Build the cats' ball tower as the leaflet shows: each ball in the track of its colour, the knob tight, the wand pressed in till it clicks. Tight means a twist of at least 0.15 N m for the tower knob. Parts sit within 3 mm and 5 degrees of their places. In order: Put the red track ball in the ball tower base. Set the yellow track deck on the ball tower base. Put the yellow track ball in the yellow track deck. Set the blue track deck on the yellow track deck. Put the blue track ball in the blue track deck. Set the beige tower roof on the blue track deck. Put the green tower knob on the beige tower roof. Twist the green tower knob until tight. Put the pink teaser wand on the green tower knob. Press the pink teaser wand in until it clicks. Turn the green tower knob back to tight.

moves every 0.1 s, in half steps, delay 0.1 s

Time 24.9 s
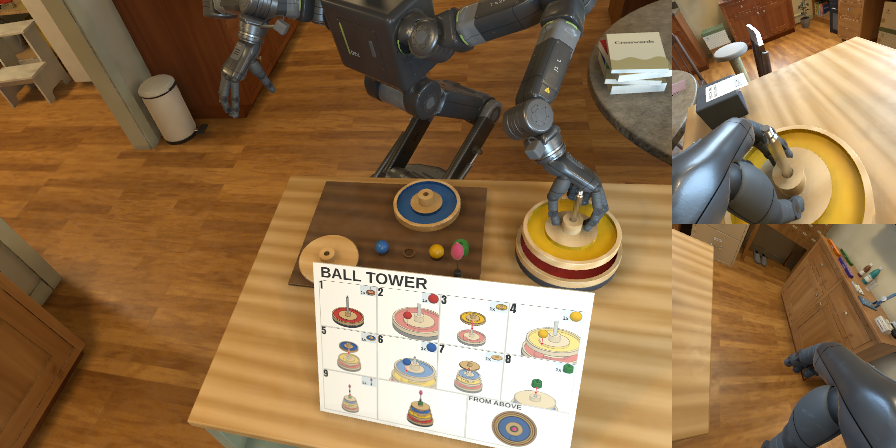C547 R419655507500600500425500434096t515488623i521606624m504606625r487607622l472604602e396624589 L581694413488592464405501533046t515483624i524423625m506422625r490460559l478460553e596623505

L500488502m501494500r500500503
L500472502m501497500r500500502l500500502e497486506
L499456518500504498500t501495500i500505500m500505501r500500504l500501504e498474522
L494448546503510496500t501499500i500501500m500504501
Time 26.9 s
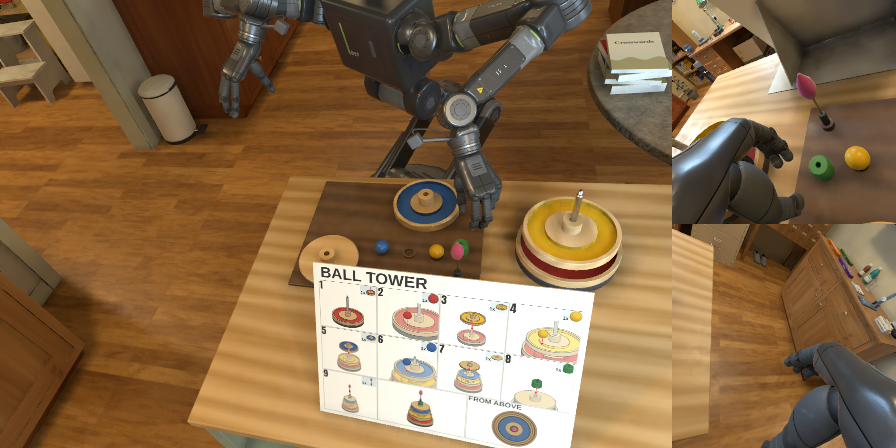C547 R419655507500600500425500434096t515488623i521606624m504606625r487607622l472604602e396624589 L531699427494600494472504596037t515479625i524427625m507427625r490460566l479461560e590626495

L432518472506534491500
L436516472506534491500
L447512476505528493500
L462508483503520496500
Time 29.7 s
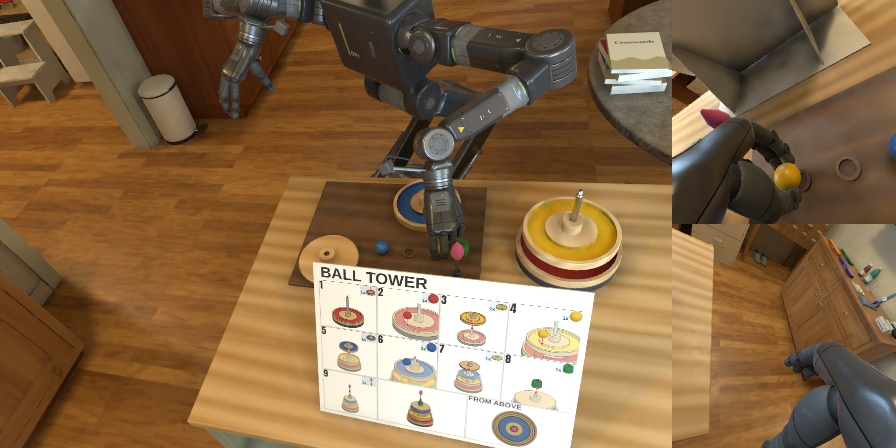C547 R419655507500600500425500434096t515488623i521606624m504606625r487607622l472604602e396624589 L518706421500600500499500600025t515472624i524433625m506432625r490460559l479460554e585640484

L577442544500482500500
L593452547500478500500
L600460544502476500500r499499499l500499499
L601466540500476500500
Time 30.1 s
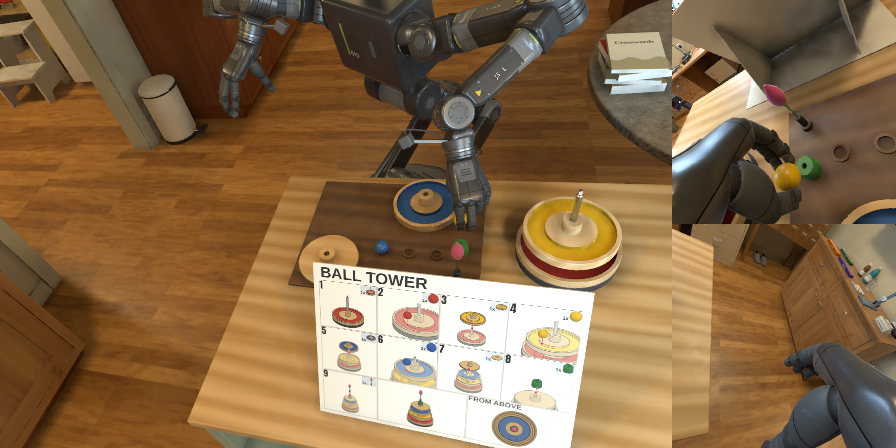C547 R419655507500600500425500434096t515488623i521606624m504606625r487607622l472604602e396624589 L535696430500600500485500599025t515472624i524433625m506432625r490459558l479459552e591621500

L603470537500476500500
L606472531500476498500r500499499l500500499
L609474525502476498500
L609476515502476498500
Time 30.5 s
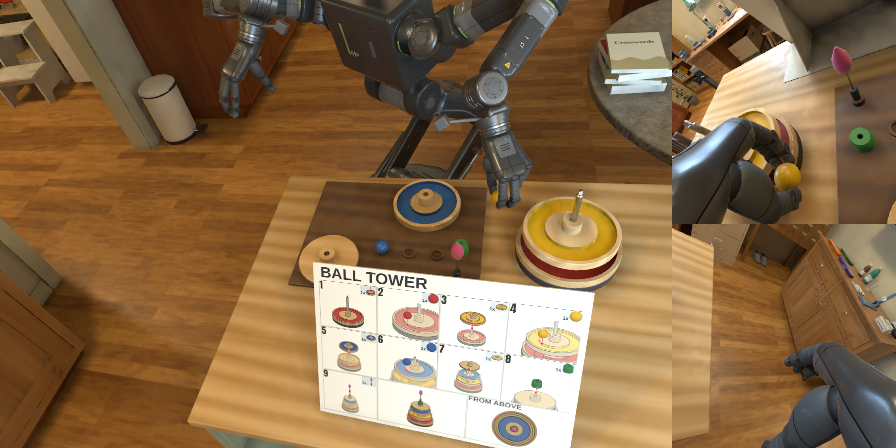C547 R419655507500600500425500434096t515488623i521606624m504606625r487607622l472604602e396624589 L556691436500600500469500595025t515472624i524433625m506432625r490458556l478458551e595612516

L610476507500476500500
L609476493500476500500e524512539
L605476478500476498500e523524518
L598480462500478498500e513522494
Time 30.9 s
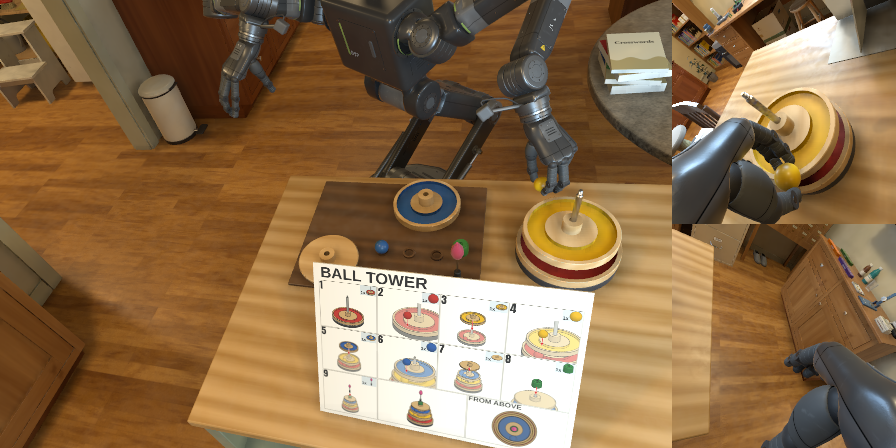C547 R419655507500600500425500434096t515488623i521606624m504606625r487607622l472604602e396624589 L575687435499600500455500589025t515472624i524433625m506432625r490458556l478459551e597611524

L583482454500478498500
L561484452500482500500
L540488458500486498500
L523492474
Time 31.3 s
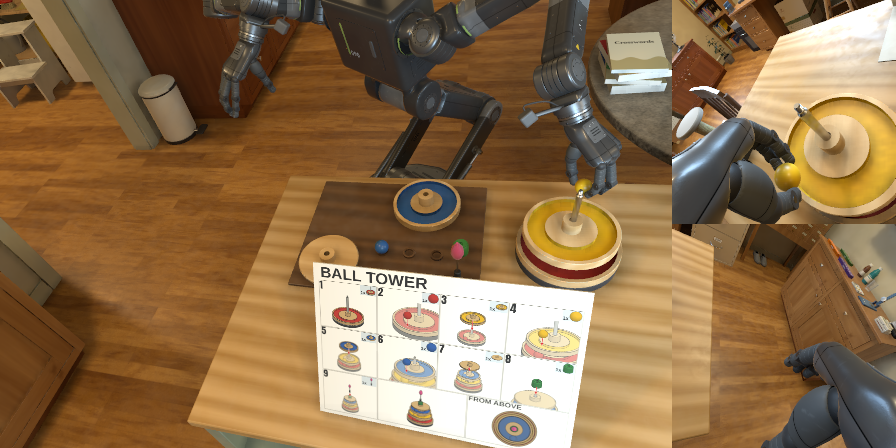C547 R419655507500600500425500434096t515488623i521606624m504606625r487607622l472604602e396624589 L591684426499600501443499582025t515472624i524433625m506432625r490458556l478459551e599615521

L508496489
L500496500498500500500
hold
hold
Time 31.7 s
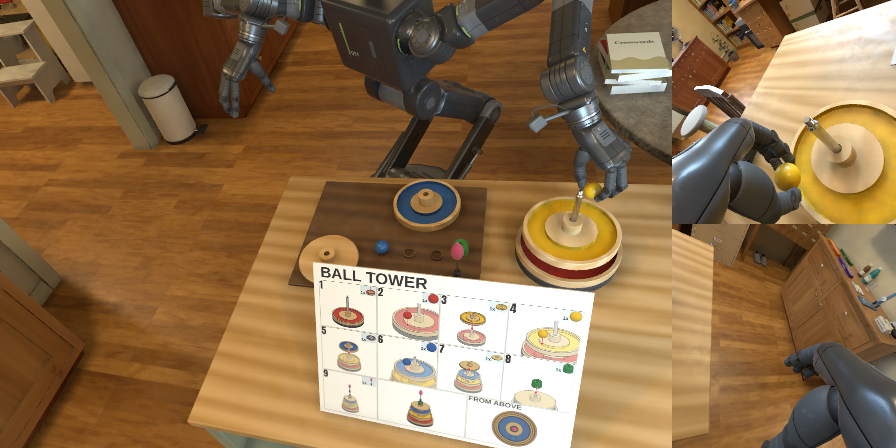C547 R419655507500600500425500434096t515488623i521606624m504606625r487607622l472604602e396624589 L593684424500600500442500581025t515472624i524433625m506432625r490458556l478459551e598616519

L498514502
L498532502
L498548502
L497548504
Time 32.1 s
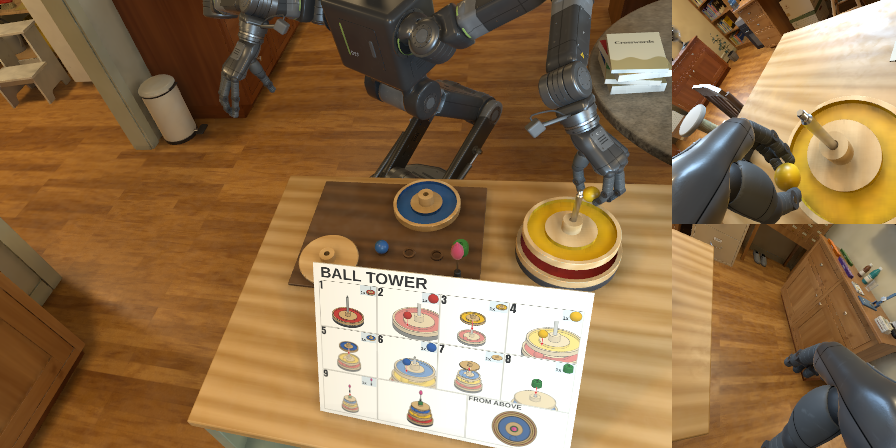C547 R419655507500600500425500434096t515488623i521606624m504606625r487607622l472604602e396624589 L593690424500600500442500581025t515472624i524433625m506432625r490458556l478459551e599617517

L497538504i498509497r500499499
L497526504t501488497i499507498m500506498
L500512502t500496499i500502499m500502499r499500500
L500506502t500501500i500499500m500499500r500501501
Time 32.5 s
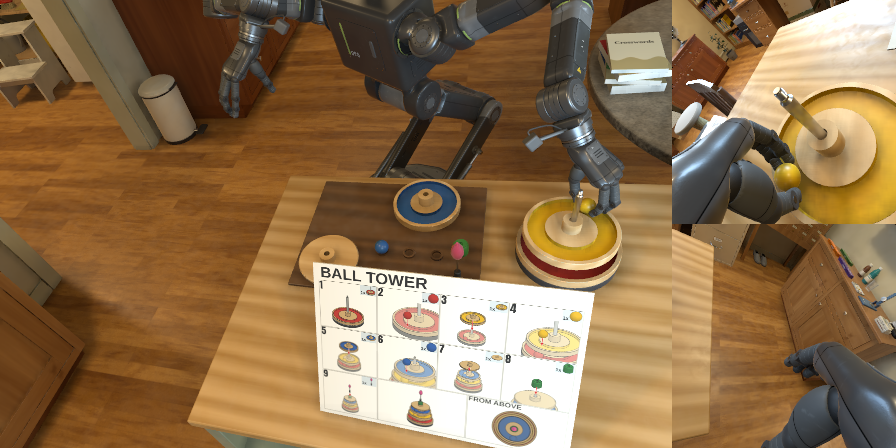C547 R419655507500600500425500434096t515488623i521606624m504606625r487607622l472604602e396624589 L592696424500600500442500581026t515473624i524433625m506432625r490457556l478459551e599619515

Lt500501500i500498500m500499500
Lt500501500i500498500m500498500
Lt500502500i500498500m500497500
Lt500505500i500496500m500495500r500500501l500501501
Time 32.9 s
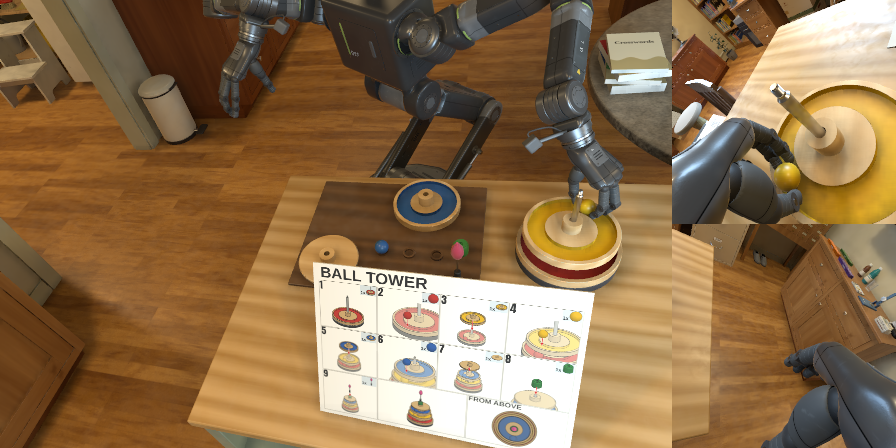C547 R419655507500600500425500434096t515488623i521606624m504606625r487607622l472604602e396624589 L592696424500600500442500581030t515475624i524430625m506430625r490458557l478459551e599619515

Lm500497500r500501504
Ll501502505
L500488502r500501506l501501504
L500470502
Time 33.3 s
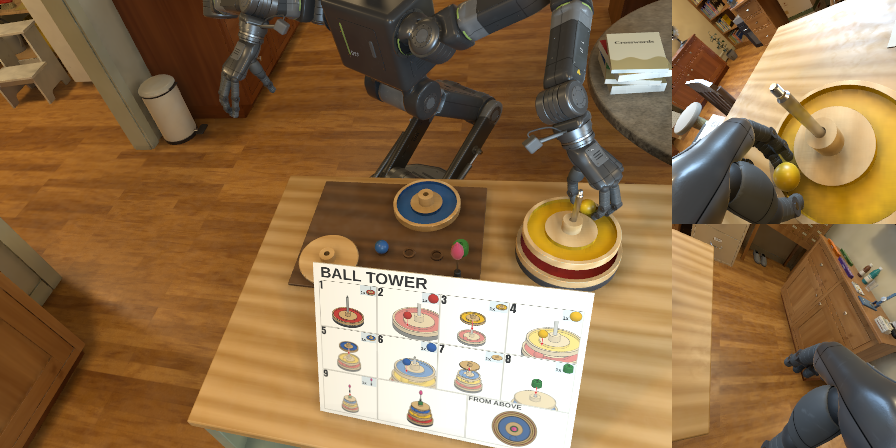C547 R419655507500600500425500434096t515488623i521606624m504606625r487607622l472604602e396624589 L592696424500600500442500581038t515479624i524427625m506427625r490460561l478461555e599619515

L483458513500502502500t500502500i500498500m500499500r500500504l500499503
L453460536499506504500r500500502
L425472554499516508500r500500502l500500502
L414484562498528512500l500500501
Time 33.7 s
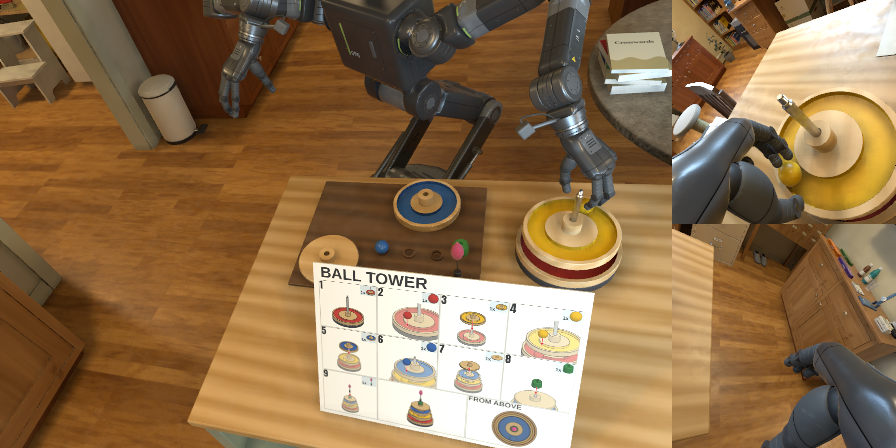C547 R419655507500600500425500434096t515488623i521606624m504606625r487607622l472604602e396624589 L584689429497600500446499584041t515481624i524425625m506426625r490460565l478460558e599615521

L412492562497534516500
L410496559499538518500l500500501
L409500557499538518500
L407502555499538518500
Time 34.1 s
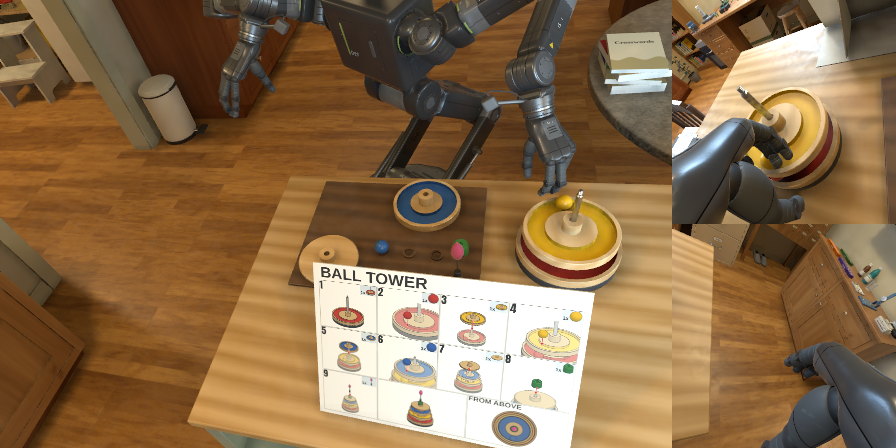C547 R419655507500600500425500434096t515488623i521606624m504606625r487607622l472604602e396624589 L566689441487599500468496595041t515481624i524425625m506426625r490460566l478460559e602616530

L407504553499538518500l501501501
L406506548499538518500
L405512546499538518500
L401514541499538518500
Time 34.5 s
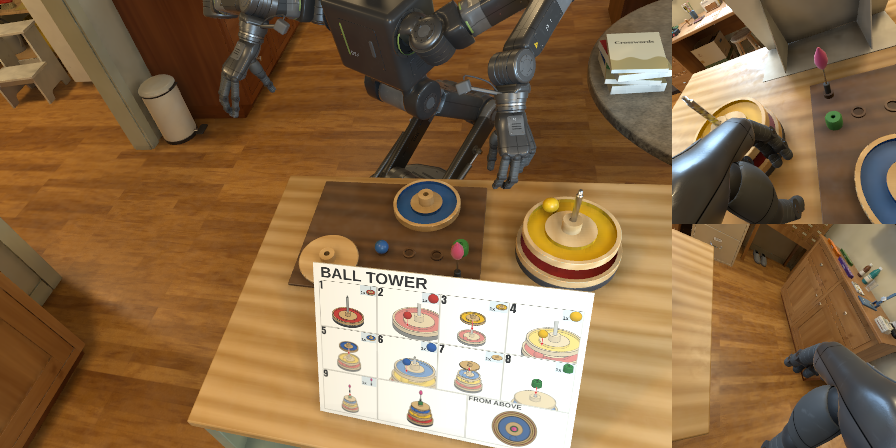C547 R419655507500600500425500434096t515488623i521606624m504606625r487607622l472604602e396624589 L547690451476597504494495600041t515481624i524425625m506426625r490460566l479461560e605621533

L402518538497538518500
L401522531497536518500
L404528524499536518500
L410530515499534518500
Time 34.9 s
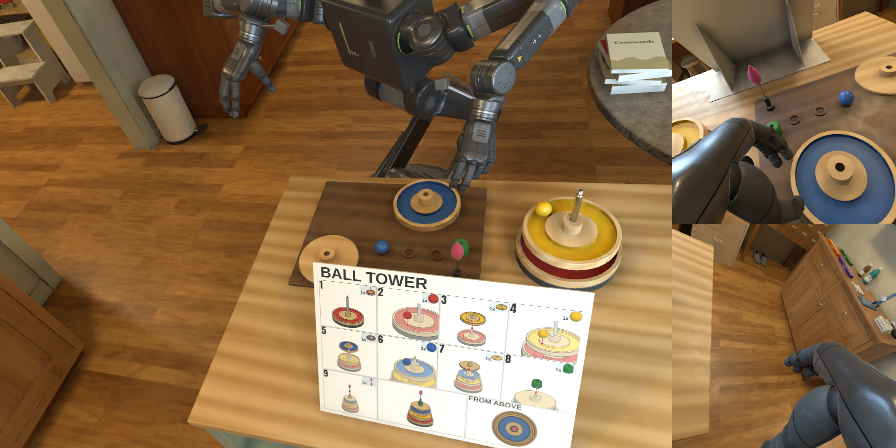C547 R419655507500600500425500434096t515488623i521606624m504606625r487607622l472604602e396624589 L528695457466594510520497598041t515481624i524425625m506426625r490460566l479461560e606627526

L426528505500528514500
L443522500498520510500
L468514498499512506500
L486506500
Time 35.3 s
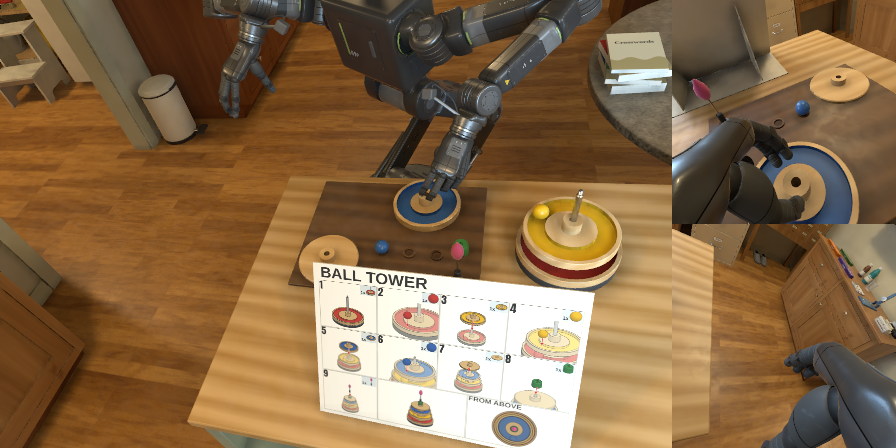C547 R419655507500600500425500434096t515488623i521606624m504606625r487607622l472604602e396624589 L516700458461591515535500594041t515481624i524425625m506426625r490460566l479461560e605632515

hold
hold
hold
L499508504e502508498
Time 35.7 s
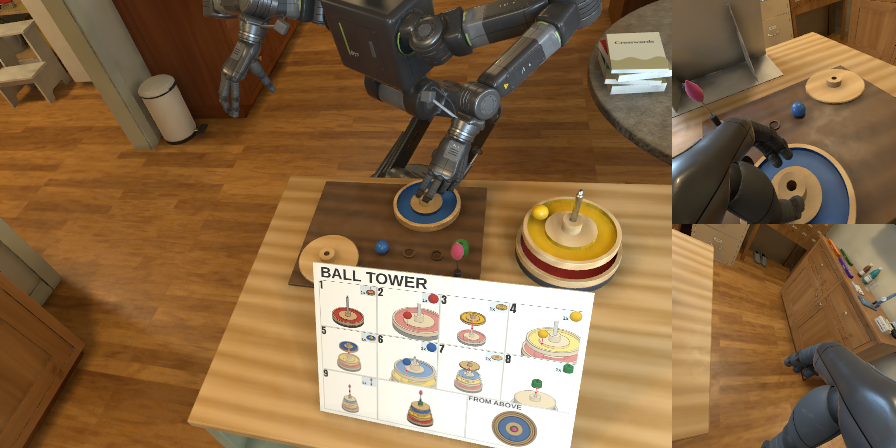C547 R419655507500600500425500434096t515488623i521606624m504606625r487607622l472604602e396624589 L515700457461591515536500593041t515481624i524425625m506426625r490460566l479461560e605632515

L501518504
L501526504
L502528502t500497500i500503500m500502500
L499526504t500495500i500505500m500505500
